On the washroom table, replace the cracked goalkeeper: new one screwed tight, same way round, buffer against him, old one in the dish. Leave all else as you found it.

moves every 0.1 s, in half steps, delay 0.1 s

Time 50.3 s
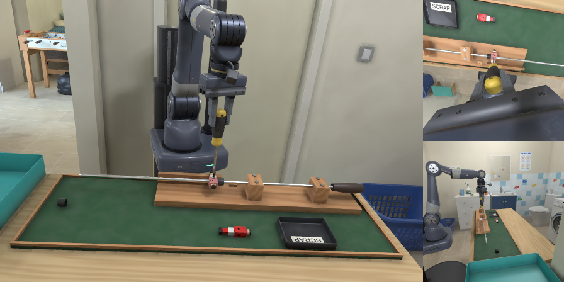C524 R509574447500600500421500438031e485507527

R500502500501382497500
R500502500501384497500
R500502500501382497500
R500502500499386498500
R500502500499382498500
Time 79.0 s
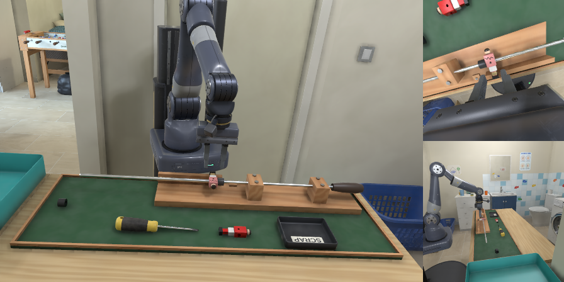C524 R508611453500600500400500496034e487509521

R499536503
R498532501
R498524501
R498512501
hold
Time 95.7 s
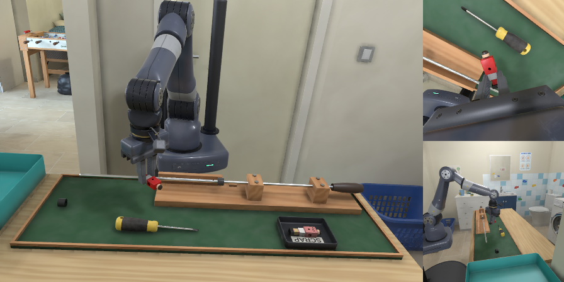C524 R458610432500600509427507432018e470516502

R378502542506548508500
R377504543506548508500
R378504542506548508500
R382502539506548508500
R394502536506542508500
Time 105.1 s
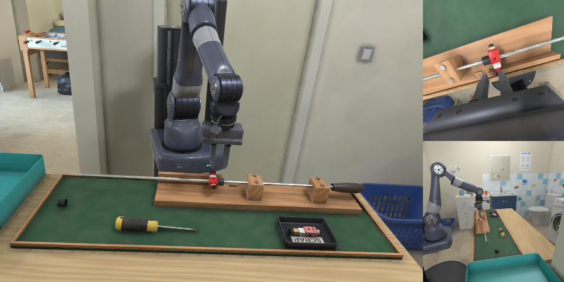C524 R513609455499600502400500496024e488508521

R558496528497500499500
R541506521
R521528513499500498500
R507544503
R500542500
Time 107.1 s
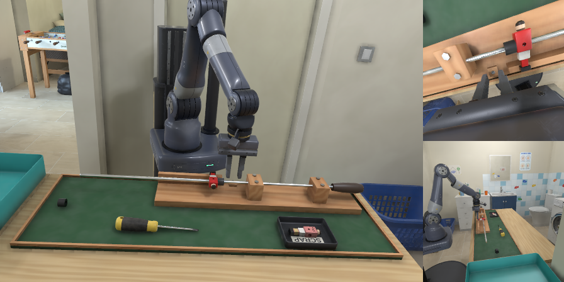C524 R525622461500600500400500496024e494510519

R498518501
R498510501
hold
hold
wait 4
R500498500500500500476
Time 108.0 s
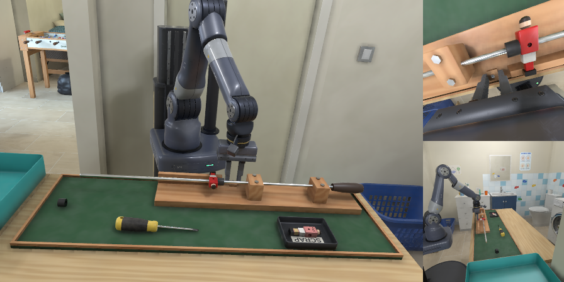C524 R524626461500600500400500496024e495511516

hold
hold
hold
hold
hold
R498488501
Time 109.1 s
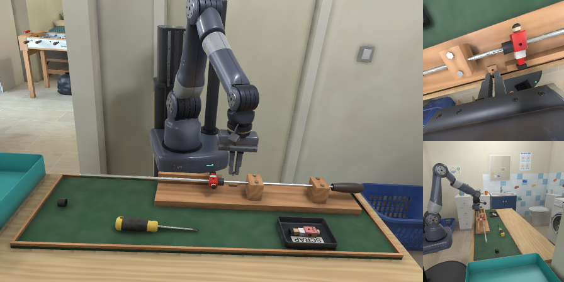C524 R523614460500600500400500496008e491508522

R446484452
R441494448
R448500456
R468506474
R485506488
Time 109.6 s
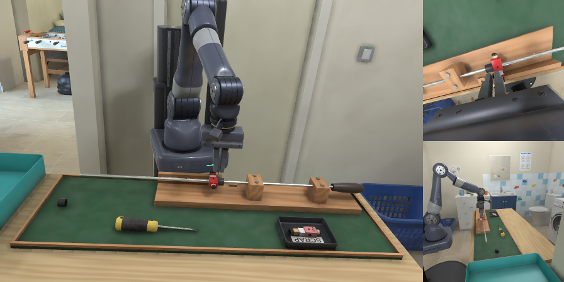C524 R511611449500600500400500496008e488510518

R493502497
R497500499
hold
hold
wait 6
R498504501
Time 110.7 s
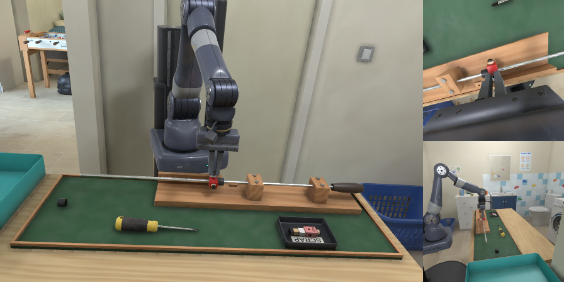C524 R509612447500600500400500496008e488510516

R498508501
R500510500
R501508502
R499508503
R498508501
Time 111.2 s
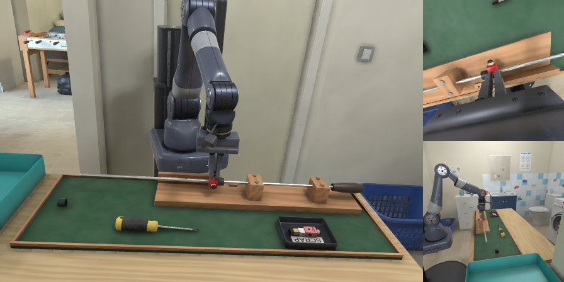C524 R509614447500600500400500496008e488510515

R498508501
R500506500
R500500500
hold
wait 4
R500500500499500498540
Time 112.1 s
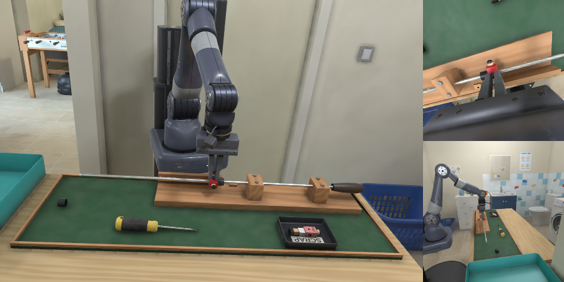C524 R509615447500600500400500496008e489511515

R500500500499500498540
R498498501500500500540
R498498501500500500532
hold
hold
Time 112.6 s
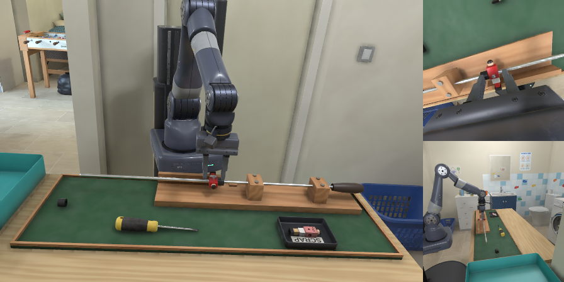C524 R509615447500600500400500496049e488510515

hold
hold
R500492500
R500476500
R496462498502502499500
R488454493501508497500
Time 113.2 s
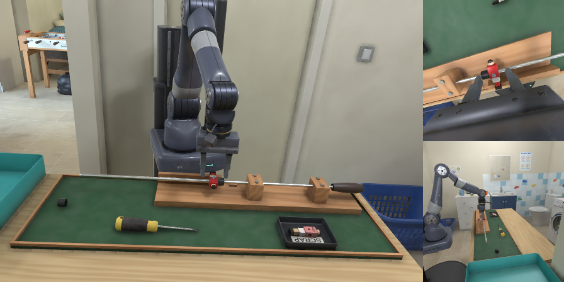C524 R509611447500600500400500496054e488510517

R477458484500520490500
R461478471504536481500
R444500456508550476500
R430512446511562471500
R425514442515568468500
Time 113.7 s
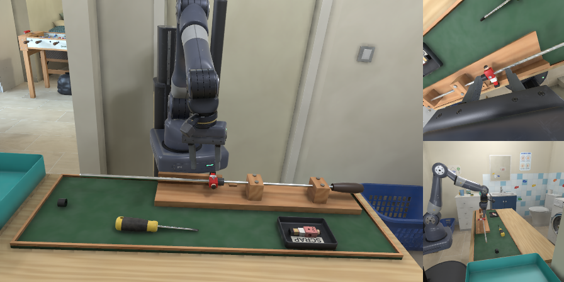C524 R499606440516599501405515527054e481511512

R422516439521568467500
R421520437526566468500
R423528441529564468500
R422536442532564469500
R423542441536560468500
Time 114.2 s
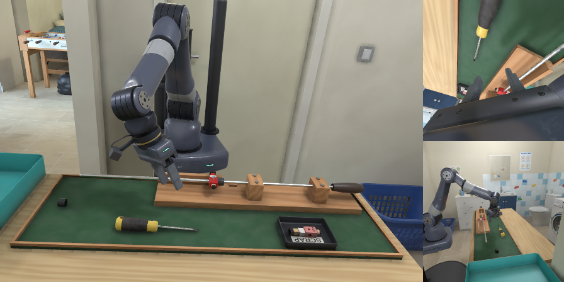C524 R480611425545589503442526577054e469520496

R425544442537556470500
R436538452536546475500
R450530462530536480500
R469520475520522487500
R481510486512512492500
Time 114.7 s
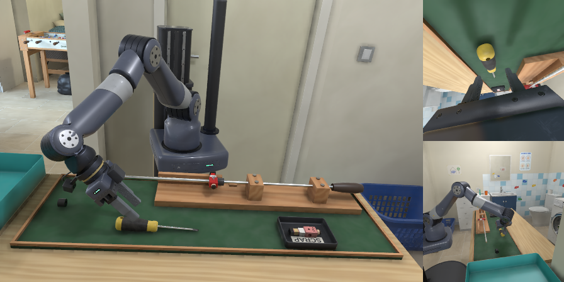C524 R461621411568574504489505599054e451541479

hold
R498500501500502500500
hold
hold
hold
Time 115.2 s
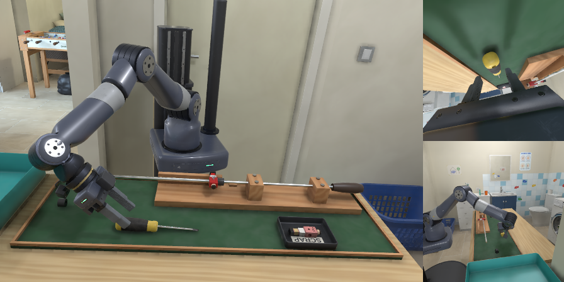C524 R459623409570571503495500600054e448545477

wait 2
R501508504
R502520506
R502530506
R502532506
R501528504
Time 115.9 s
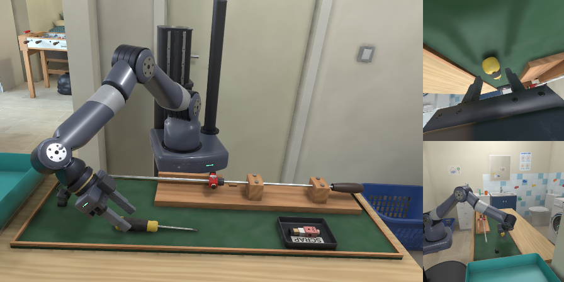C524 R459627409570571503495500600054e448546476

R499518503
R499508503
hold
hold
R500498500
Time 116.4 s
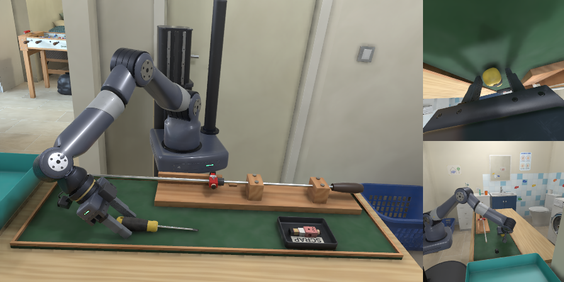C524 R459631410570571503495500600054e447548475

hold
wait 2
R501498502500500500496
hold
hold
R499498503500500500496
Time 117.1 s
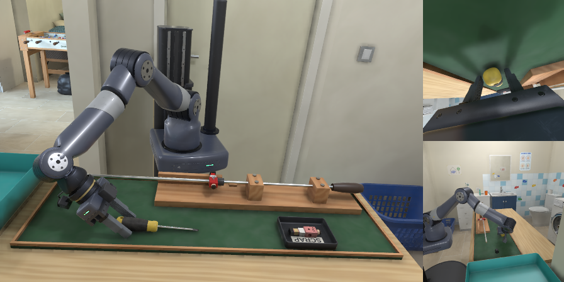C524 R459631410570571503495500600050e447548475

hold
R501500502500500500496
hold
R500498500500500500496
hold
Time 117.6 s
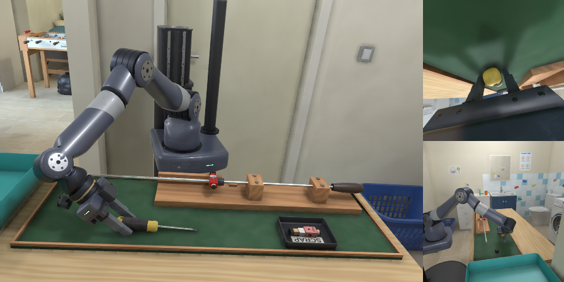C524 R459631410570571503495500600038e447548475

R499498503500500500496
hold
R501500502500500500496
hold
R501500502500500500496
R501488502
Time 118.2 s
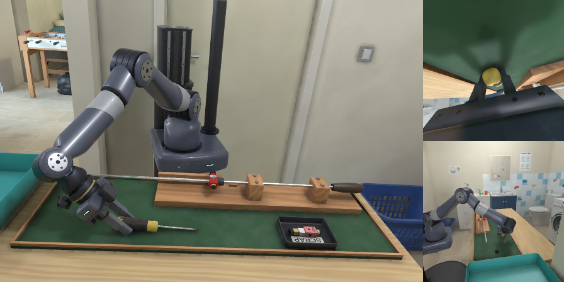C524 R459631410571571504495499600033e447548475

R501470502
R499448498495496503500
R498432494486488507500
R503430491474474515500
R510434486462456526500
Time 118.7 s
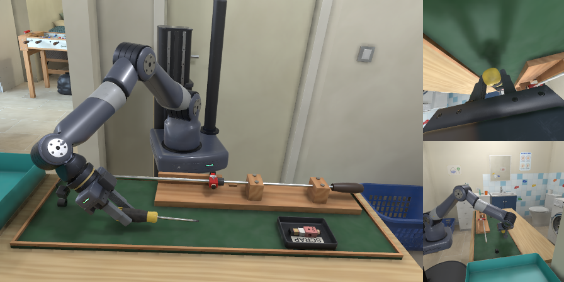C524 R459620409567574503489506599033e451541479

R523438484458442531500
R535438488458436534500
R549438493460432537500
R560442500466430535500
R576448509471426536500
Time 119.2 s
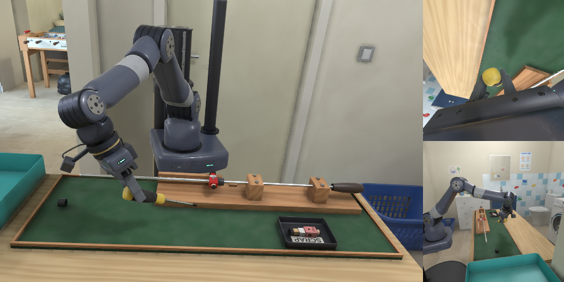C524 R468603406538593502432526568033e466529485

R584456518478426535500
R590466529484428533500
R584480535490434531500
R569488548494446526500
R542492561497466517500
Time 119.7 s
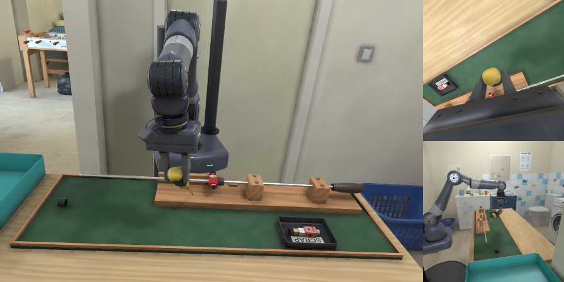C524 R491594412505600500400505507033e483520495

R517486571499484506500
R502476571
R496468573
R495466571
R494468567
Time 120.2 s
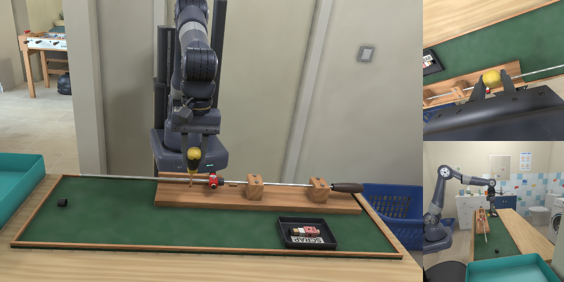C524 R494589430501600499400501496033e483511514

R495476564
R496482558
R498488543503500501496
R499492527
hold
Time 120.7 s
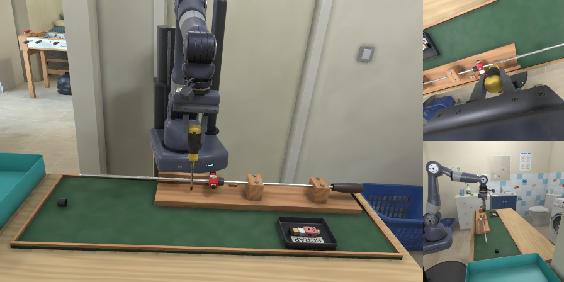C524 R494584444500600500400500496032e482507526

hold
hold
hold
hold
R499488496500496500490
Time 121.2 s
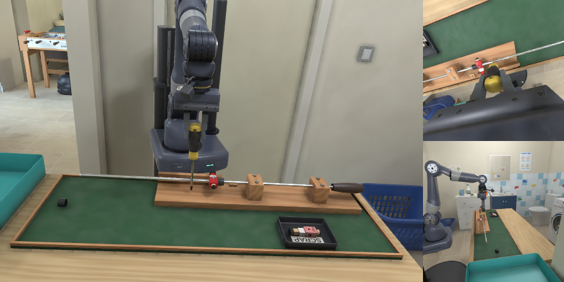C524 R494584445500600500400500496031e482507526

R499478488500490500500
R499470488500470500500
R498464494500446500500
R499456498500426500500
R500452500502410499500
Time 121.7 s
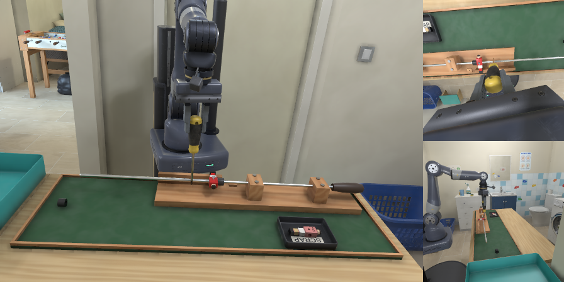C524 R494576443500600500409500459031e482507525

R503460501502406499500
R505472504499404498500
R507484507499404498500
R508492509499402498500
R508496509500406500500
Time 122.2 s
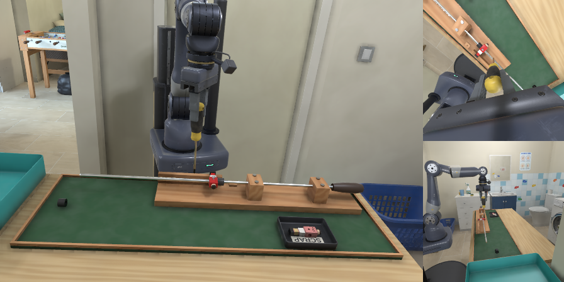C524 R495569444500600500466500406031e482507526

R510496510500404500500
R510496510499404498500
R510496510499402498500
R508496509500404500500
R510496508500404500500
